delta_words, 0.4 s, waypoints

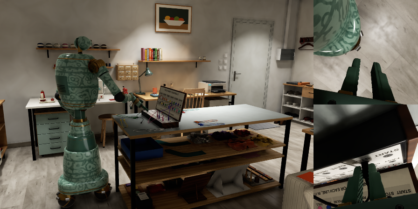R -93 539 2384, 78 62 10, -12 0 99, 11. L -850 850 2471, -12 98 -15, -79 0 61, 20. Base. Camera 1404, 0 20 98, 100 -1 0

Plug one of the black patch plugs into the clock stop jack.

R down 8 tipnear 1 tipleft 1 close 10 L right 1 near 1 tipaway 1 tipright 1 B500500500
